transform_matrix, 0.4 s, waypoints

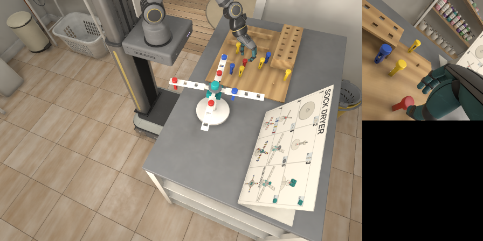R 514 21 949, 0 0 -100, 91 -40 0, 34, tips 13 16 104, 18 62 106, 3 63 105. Base. Camera 595 -787 1717, -26 43 -87, 91 40 -7
matrix: 0.405 0.914 0.004 0.514 0.914 -0.405 0.000 0.021 0.002 0.003 -1.000 0.949; gripper: 0.034; thumb: 0.013 0.016 0.104; index: 0.018 0.062 0.106; middle: 0.003 0.063 0.105
base: 0.000 0.000 0.000

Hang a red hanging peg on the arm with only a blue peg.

matrix: 0.405 0.914 0.003 0.512 0.914 -0.405 0.000 0.021 0.001 0.003 -1.000 0.921; gripper: 0.019; thumb: 0.013 0.022 0.104; index: 0.018 0.056 0.106; middle: 0.003 0.052 0.105
